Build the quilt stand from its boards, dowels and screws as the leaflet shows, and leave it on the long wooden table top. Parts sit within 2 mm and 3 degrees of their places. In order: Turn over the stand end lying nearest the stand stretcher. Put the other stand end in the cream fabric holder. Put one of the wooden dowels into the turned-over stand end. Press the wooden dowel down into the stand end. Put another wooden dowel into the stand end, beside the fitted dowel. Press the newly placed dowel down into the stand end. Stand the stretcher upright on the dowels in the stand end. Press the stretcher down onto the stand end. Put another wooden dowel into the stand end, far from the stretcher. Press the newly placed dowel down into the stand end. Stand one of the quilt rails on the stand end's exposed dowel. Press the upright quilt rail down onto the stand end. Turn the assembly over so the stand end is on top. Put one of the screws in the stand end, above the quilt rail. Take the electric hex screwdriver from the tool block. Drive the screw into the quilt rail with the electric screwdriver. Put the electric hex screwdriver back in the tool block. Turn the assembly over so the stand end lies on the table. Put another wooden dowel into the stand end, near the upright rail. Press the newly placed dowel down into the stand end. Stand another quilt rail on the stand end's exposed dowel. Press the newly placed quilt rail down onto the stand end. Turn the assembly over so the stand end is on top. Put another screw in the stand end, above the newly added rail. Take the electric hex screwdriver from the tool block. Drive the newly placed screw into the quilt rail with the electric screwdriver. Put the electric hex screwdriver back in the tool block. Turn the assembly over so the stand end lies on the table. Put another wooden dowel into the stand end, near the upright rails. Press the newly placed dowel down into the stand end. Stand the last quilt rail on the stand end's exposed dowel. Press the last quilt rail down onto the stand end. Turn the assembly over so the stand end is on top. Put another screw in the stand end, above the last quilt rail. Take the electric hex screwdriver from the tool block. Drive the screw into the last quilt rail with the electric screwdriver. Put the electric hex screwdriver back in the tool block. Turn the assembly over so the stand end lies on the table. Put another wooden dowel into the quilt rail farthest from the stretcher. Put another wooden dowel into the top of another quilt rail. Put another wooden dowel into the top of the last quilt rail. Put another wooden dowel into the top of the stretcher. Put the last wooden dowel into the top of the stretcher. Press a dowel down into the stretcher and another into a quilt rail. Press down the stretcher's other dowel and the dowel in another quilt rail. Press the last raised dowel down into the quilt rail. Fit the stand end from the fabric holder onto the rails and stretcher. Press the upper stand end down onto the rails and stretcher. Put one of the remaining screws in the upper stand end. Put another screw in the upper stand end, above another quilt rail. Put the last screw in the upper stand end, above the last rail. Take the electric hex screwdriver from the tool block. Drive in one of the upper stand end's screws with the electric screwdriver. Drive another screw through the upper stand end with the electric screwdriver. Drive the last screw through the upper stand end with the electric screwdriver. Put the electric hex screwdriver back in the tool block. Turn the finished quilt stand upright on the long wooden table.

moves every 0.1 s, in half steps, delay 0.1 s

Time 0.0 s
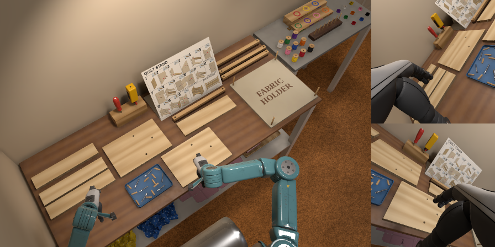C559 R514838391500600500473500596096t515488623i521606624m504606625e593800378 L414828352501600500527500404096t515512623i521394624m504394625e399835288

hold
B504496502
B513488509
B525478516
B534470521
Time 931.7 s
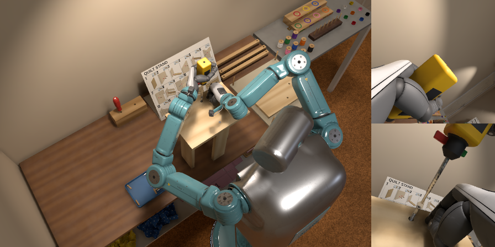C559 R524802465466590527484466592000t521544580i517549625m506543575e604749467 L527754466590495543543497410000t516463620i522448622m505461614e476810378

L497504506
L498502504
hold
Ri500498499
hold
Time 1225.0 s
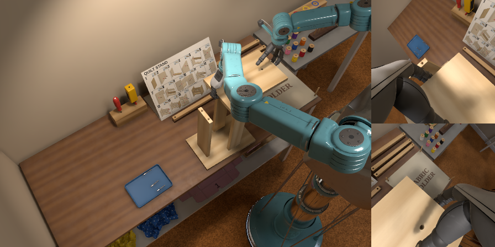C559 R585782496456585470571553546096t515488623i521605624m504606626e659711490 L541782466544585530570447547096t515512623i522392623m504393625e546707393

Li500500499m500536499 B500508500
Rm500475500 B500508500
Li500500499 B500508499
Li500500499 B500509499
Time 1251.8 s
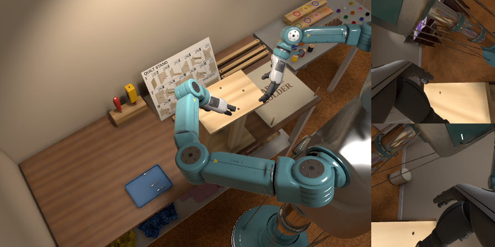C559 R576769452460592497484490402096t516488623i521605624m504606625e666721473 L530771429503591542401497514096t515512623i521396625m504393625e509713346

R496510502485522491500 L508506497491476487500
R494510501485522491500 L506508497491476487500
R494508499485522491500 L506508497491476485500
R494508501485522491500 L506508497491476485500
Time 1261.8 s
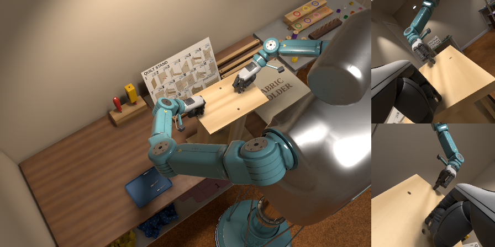C559 R557795469475594475419466452000t521544580i517547624m506544575e647735469 L516795442532594515429534439000t522456580i517454624m506457575e488729359

hold
hold
R502522500 L500520498
R502524500 L500524498i499496501
R502526500i500501500 L500526498
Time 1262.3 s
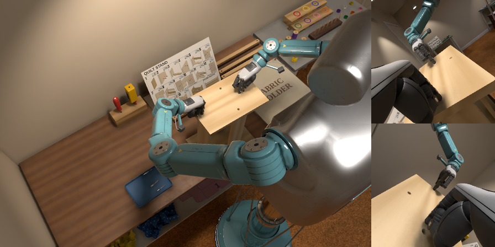C559 R557796469475593475419465452000t521544580i517547624m506544575e647735469 L516796442532594515429534439000t522456580i518454624m506457575e488729359

R502528500
L500526500
Ri499503501 Li499495502
Ri499504501
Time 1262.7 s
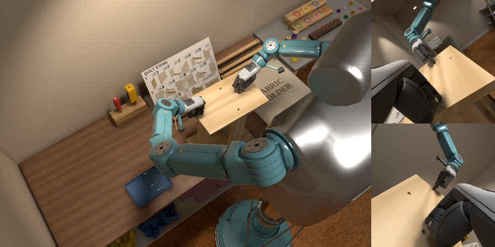C559 R557796469475593474419465452000t521544580i517548624m506544575e647735469 L516796442532593515429534439000t521456580i518454624m506457575e488729359

hold
Li498494502
Ri499505502 Li499495501
Ri500499500
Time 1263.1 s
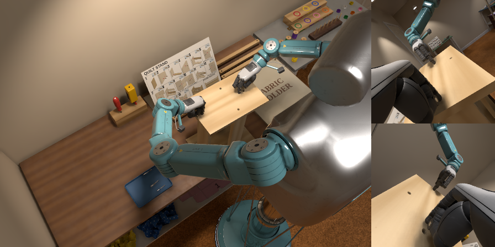C559 R557796469475593474419465452000t521544580i517549624m506544575e647735469 L516796442532594515429534439000t521456580i517453624m506457575e488729359

R500528500 L500528500i498494502
R500532500i500501500 L500530500i499495502
R502534500 L498532500i498493502
R502536500 L500534500
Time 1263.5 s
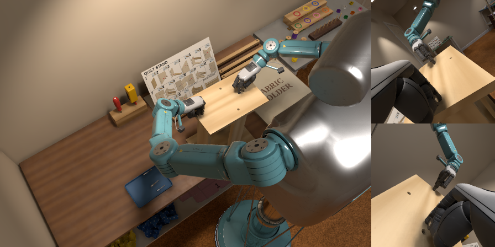C559 R557796469474593474419465452000t521544580i517548624m506544575e646735469 L516796441532593516429535439000t521456580i517453624m506457575e488730360

R502538500i500503501 L500536500
Ri500498499 Li498493502
Ri500502500
Ri501496498
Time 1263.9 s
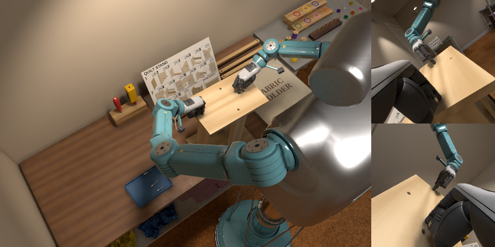C559 R557796468474593474419464453000t521544580i517547623m506544575e646735468 L516796441532593516429535439000t521456580i517453624m506457575e489730360

R504536502i500500501
Ri501494498
Ri500497499
Ri501493497
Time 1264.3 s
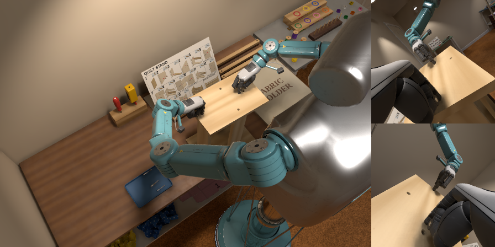C559 R556796468474593474419464453000t521544580i518546623m506544575e646735468 L516796441532593516429535439000t521456580i517452624m506457575e489730360

R506540503i501494497 L500538502
R508544503i501494497 L500542502
R508546505i501493497 L500544502
R510546505i501494497 L500546502
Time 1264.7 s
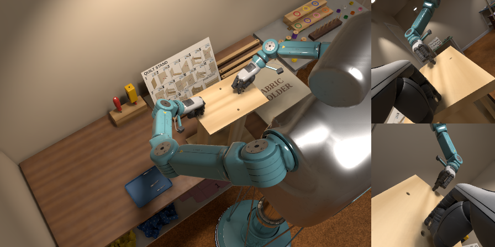C559 R556796468474593474420464453000t521544580i518544623m506544575e645736468 L516796441533593516429535439000t521456580i517452624m506457575e489730360

R510546505i501493497
Ri502492496 Li498494502
hold
Ri502491496 Li499495501
L502544502
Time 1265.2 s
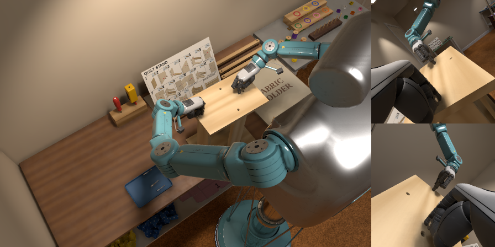C559 R556796468474593474420464453000t521544580i518543622m506544575e645736468 L516797441533593516429536439000t521456580i517452624m506457575e489730360

Ri502490495
Li499495502
R512548505i502491495
L500546500
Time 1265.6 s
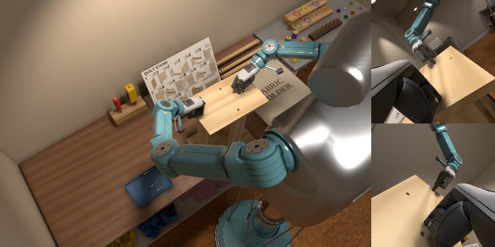C559 R556796468474593474420464453000t521544580i518542622m506544575e645736468 L516797441533593516429536439000t521456580i517453624m506457575e489730360

R514550505 Li498494502
R514552505 L500550500
hold
L502548502
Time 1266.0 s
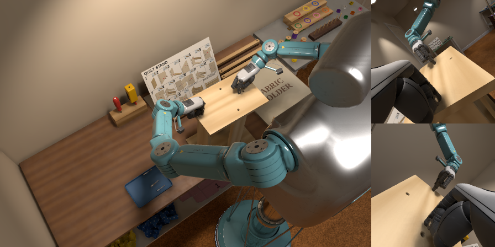C559 R556796468474593474420464453000t521544580i518542622m506544575e645736468 L516797441533593516429536439000t521456580i517452625m506457575e489730360

Ri502491495 Li498494502
hold
hold
Li499494502
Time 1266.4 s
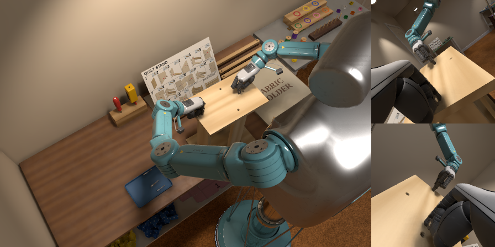C559 R556796468474593474420464453000t521544580i518542622m506544575e645736468 L516797441533593516429536439000t521456580i517452624m506457575e489730360

hold
R514548505 L502546502i499495501
R510536505 L502534502
R506522503 L502520500i498494502
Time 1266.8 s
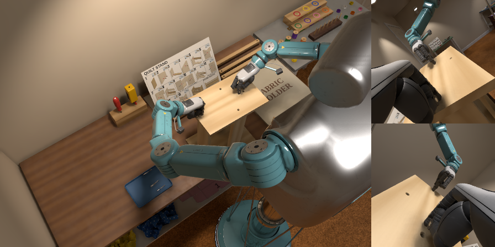C559 R555796468474593474420465452000t521544580i518542622m506544575e645736468 L516797441533593516429535439000t521456580i517452624m506457575e489730360

R504512502 L500510500
R504502502 L502502500
R512492505 L508492505
R517484510502500498500 L519486512
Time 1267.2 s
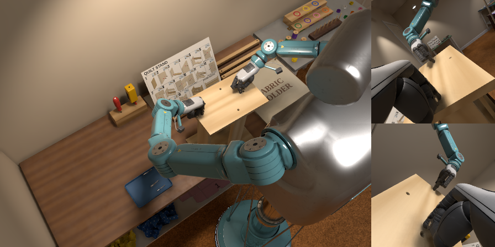C559 R556796468476594475419467452000t521544580i520535618m506544575e647735469 L516796442531594514428533439000t521456580i517449626m506457575e488729359

R532484521i498508505 L536484523i500501500
R546490530500500496500i498511506 L551488534i500503499
R550500530i498509505 L567494544498500502500i501504499
R542508528500500498500i499504501 L576498551
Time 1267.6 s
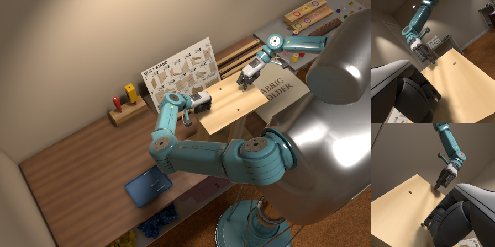C559 R566794474478595476418469452000t521544580i518545624m506544575e653732471 L528793449531594513428532438000t521456580i517451625m506457575e489728364

R531512519i499503501 L580500553498500502500
R517510511500500498500 L578504551
R508506505i500501500 L563506541500500502500
L548510530
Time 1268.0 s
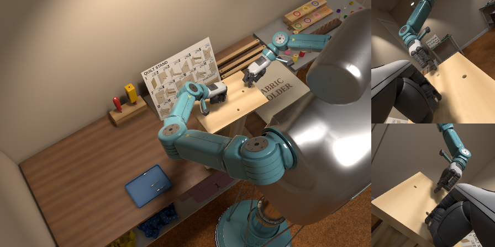C559 R569795476479595476418469452000t521544580i517548624m506544575e654732471 L542794458530595512428531438000t521456580i517452625m506457575e496729375

L528510520
Ri500501501 L517510511
R500506500 L508512505
R500512500 L502514500
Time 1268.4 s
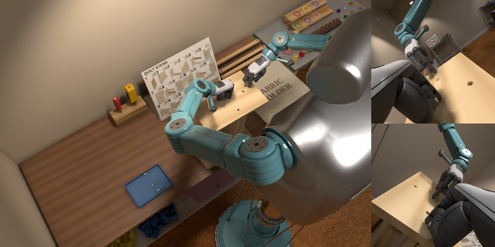C559 R569796476479595476418470452000t521544580i517549625m506544575e654732471 L546796461530595512428531438000t521456580i517452625m506457575e499730379

R500516500 L500516500
R500518500i500499500 L500520500
R500524500 L500526498
R500530500 L498532498
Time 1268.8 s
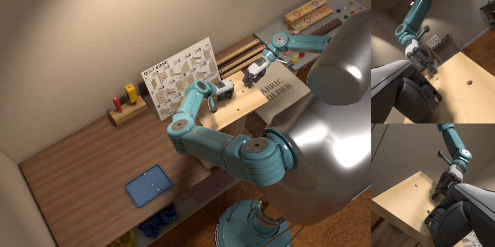C559 R569797476478594476418469452000t521544580i518547624m506544575e653733470 L546796462530594514428532438000t521456580i518454624m506457575e501731379

R502532500 L498534498i499498501
hold
Li499497501
Ri499503501
hold
Li499496501
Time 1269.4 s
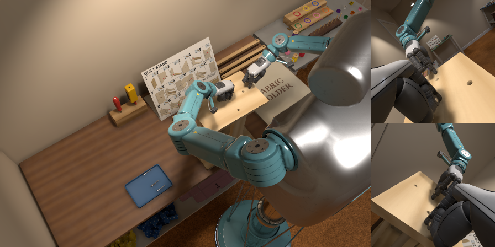C559 R569797476478594475418468452000t521544580i517546624m506544575e653733470 L547797462531594514428532438000t521456580i518454624m506457575e501732379

Ri499504501 Li499495501
R502532502 L496534498
R502534502 L498536498i499496501
R502536502i499503501 L498540498
R502538502 L498542498
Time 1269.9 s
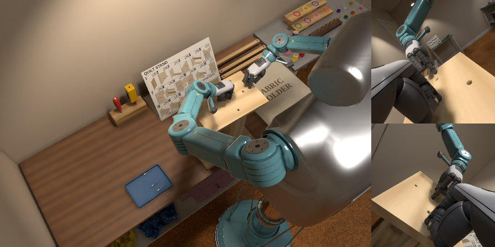C559 R569797476477594475418468452000t521544580i518546624m506544575e652733470 L547797462531594514428533438000t521456580i518455624m506457575e501732379

R502540502 L496542498
Ri499505502 Li498493502
hold
Ri499506502 Li499495502
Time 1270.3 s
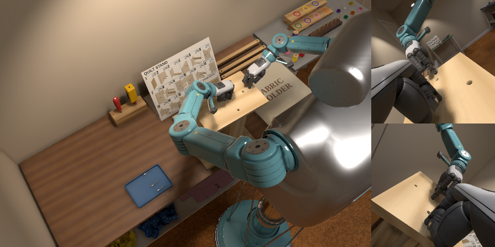C559 R568797476477594475418468452000t521544580i518545624m506544575e652733470 L547797462531594514428533438000t521456580i518454624m506457575e502732379

R504540502i498507502
Li498493502
Ri498508502
Li498492502
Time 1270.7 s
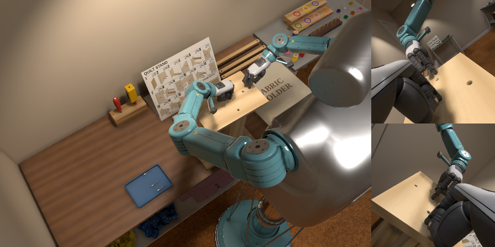C559 R569797476477594475418468452000t521544580i517546624m506544575e652733470 L547797462531594514428533438000t521456580i517454624m506457575e501732379

R500542502i498508502 L496546498
R500544502 L496548498i498492502
R502546502 L496550498i498489503
R502548502 Li498493503
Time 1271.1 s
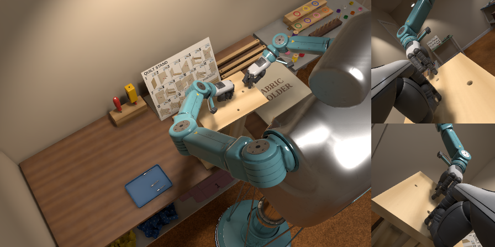C559 R569797476477594475418467452000t521544580i518546624m506544575e652733470 L547797462531594514428533439000t521456580i517453624m506457575e502732379

Li497488504
Li498493503
Li498491503
Li498493502
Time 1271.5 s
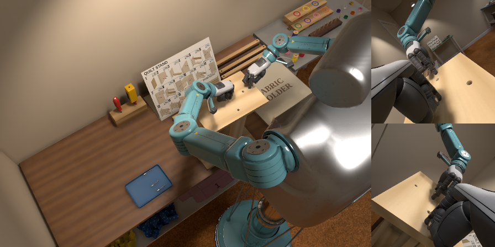C559 R569797476477594475418467452000t521544580i518546624m506544575e652733470 L546797461531594514428533439000t521456580i517453624m506457575e502732379

Ri498509502
hold
Ri498510502
R502540500 L498542500i498493502
R502528500 L498528500
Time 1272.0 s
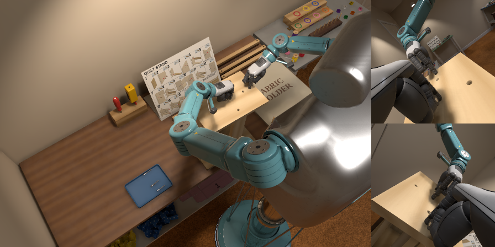C559 R569797476477594475418468452000t521544580i517547624m506544575e652733470 L546797461531594514428533439000t521456580i517453624m506457575e501732379

R500516500i498510502 L498516500
R498506500i498510502 L500506500
R494496497i498510502 L496498498
R487488493 L489488493
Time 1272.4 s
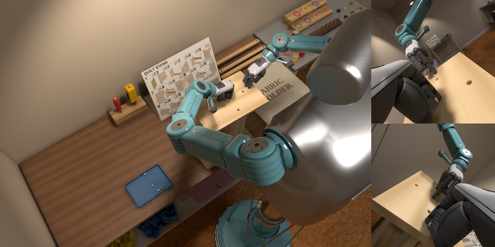C559 R569797476479595475418469452000t521544580i517551625m506544575e654733470 L546797461530595512428531438000t521456580i516448626m506457575e500731378

R471482481i498507501 L473482484i499497501
R455484468i500498499 L455486468i501504499
R435492456i501496499 L435492456i501506498
R422498449i501496499 L422498449
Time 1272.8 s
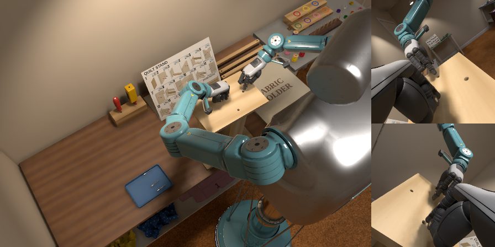C559 R558794469479595476418470452000t521544580i517548625m506544575e649732471 L535793454529595513428531438000t521456580i517451625m506457575e493728372

R416500447 L414502444
R416502445 L417502443i500501500
R426504452502500502500 L424504449498500500500i500502500
R441508461 L441508461i500501500
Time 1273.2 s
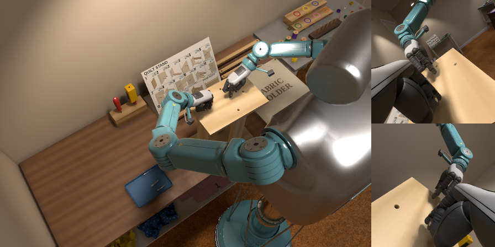C559 R541794458479595476418469451000t521544580i518548625m506544575e636734469 L518794443530595512428531438000t521456580i517453624m506457575e487727361

R460510473 L460512474i500499500
R475510484 L475512486i500499500
R489510493 L487510493
R496512498 L496512498
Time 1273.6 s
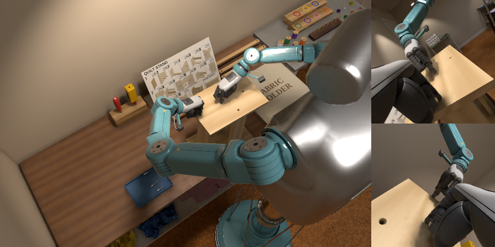C559 R537796455479595476418469451000t521544580i518548625m506544575e630735466 L514796440530595512428530438000t521456580i518454624m506457575e487727358

R500514500 L500516498i500498501
R500518500 L502518500
R502524500 L500524498
R502532500 L500532498i499497501
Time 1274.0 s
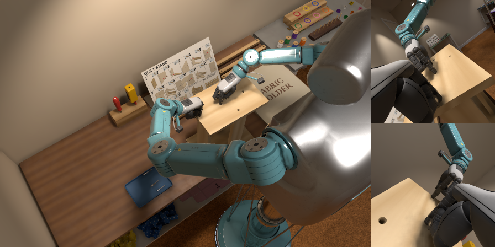C559 R536797455477594476418468452000t521544580i518546624m506544575e629736465 L514797440530594513428531438000t521456580i518455624m506457575e487728359

R502536500 L500536498i499496501
Ri499503501
Li499496501
hold
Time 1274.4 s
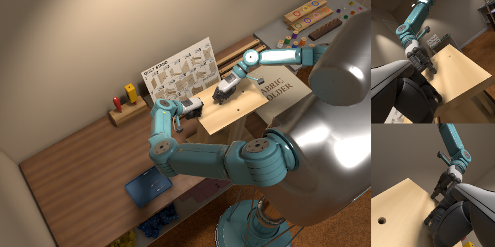C559 R536797455477594476419467452000t521544580i518545624m506544575e629736465 L514797440530594513428532438000t521457580i518456623m506457575e488729360

Ri499505501 Li499495502
R504536502
Li499494502
L498536498i498493502
R504538502 L498538498
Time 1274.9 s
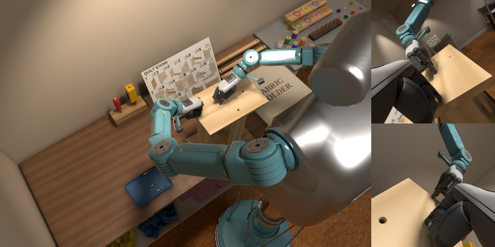C559 R536797455477594476419467452000t521544580i518545624m506544575e629736465 L514797440530594513428532438000t521456580i518455623m506457575e488729360

R504542502 L500542498
R504544502 L500544500i498493502
R504546502 L500546498i498490503
Ri498506502
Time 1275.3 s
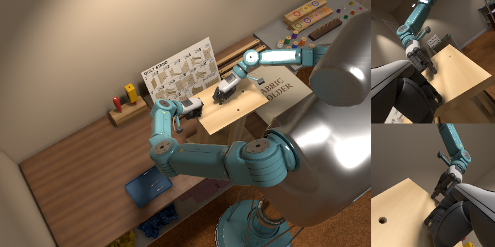C559 R536797455476594476419467452000t521544580i518545623m506544575e629737465 L514797440531594514428532438000t521456580i518455623m506457575e488729360

Li498489503
Ri498507502 L500546500i498491503
Ri498507502
Li498490503
Ri498508502 Li498489503
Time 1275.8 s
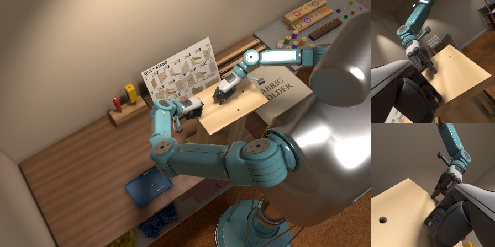C559 R536797455476594475419467452000t521544580i517546624m506544575e629737465 L514797440531594514428532438000t521456580i518455624m506457575e488729360

Li498489503
Ri498508502 Li498487503
R502548500 Li498488503
hold
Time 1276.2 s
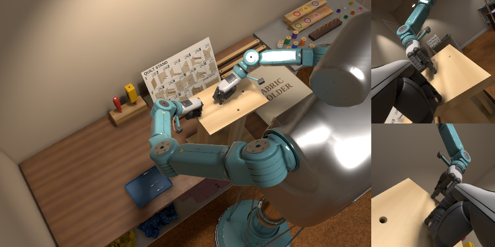C559 R536797455476594476419467452000t521544580i518546624m506544575e629737465 L514797440531594514428532438000t521456580i518454624m506457575e488729360

R502550500 L502546500i498489503
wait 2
Ri498509503 Li497487503
hold
Ri498510502
hold
Ri498510502
R502548500i498509502 L502544500
R502536500 L502534500
R500522500i498510502 L500520500
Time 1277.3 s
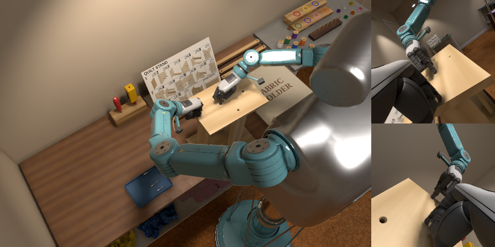C559 R536797455476594476419467452000t521544580i517546624m506544575e629737465 L514797440530594514428532438000t521456580i517454624m506457575e488729359

R500510500i498510502 L500510500i497487503
R500498500i498511502 L502498502i497486503
R498472500i497513503 L502472502i497487502
R498448500 L502450500i498491501
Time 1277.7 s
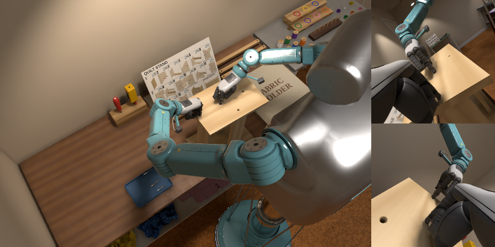C559 R536795455479595476418469452000t521544580i516553626m506544575e630735467 L513795440530595512428530438000t521456580i516444627m506457575e486727358

R502458500i500499500 L500458498i501504499
R502484498i501493498 Li501508498
Ri501493498 Li501507498
hold
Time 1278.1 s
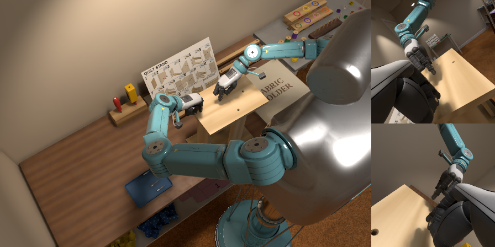C559 R536789455479595476418469452000t521544580i517551625m506544575e632732469 L513789440529595512428530438000t521456580i517450625m506457575e484724356

Li500501500
hold
R502498498
R502484500 L488502497504492502500
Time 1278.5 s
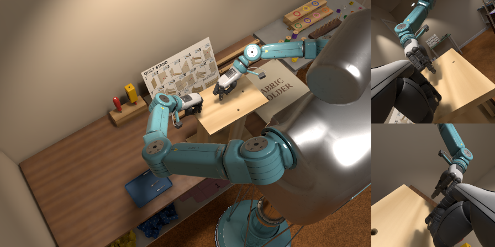C559 R536789455479595476418469452000t521544580i517548625m506544575e632732469 L513789440530595512428530438000t521456580i517453624m506457575e484724357

R504468502 L474502494505482506500
R510462505500502500500 L469500491505478508500
R517464508 L471500489505478508500
R521466508498502500500 L471500489507478507500
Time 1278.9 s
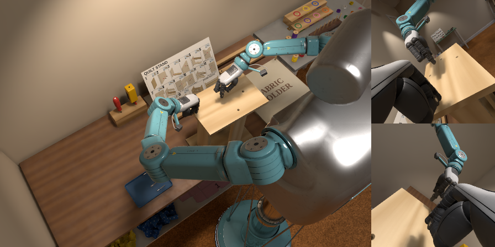C559 R538783456478595477418469452000t521544580i517548625m506544575e636728472 L508789439523595518434529430000t521456580i517452624m506457575e482722349

R521466510498504500500 L471498487507478507500
R525466512500504500500 L469496485507478507500
R533466515500504500500 L469494481507476507500
R537466515500506500500 L470492479507476507500
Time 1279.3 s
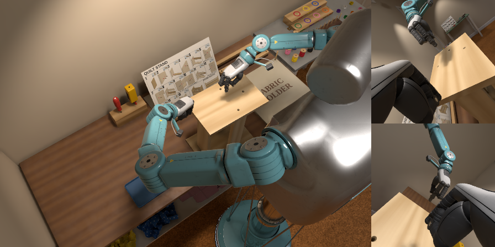C559 R543776458478595477416469454000t521544580i517548625m506544575e643724475 L501789436515595526445530422000t521456580i517452624m506457575e480720341

R537466515500506500500 L470492479508474505500
R537466515500506500500 L470494479508474503500
R537466517498506500500 L470498477506474503500
R535466517498506500500 L468498475504474500500
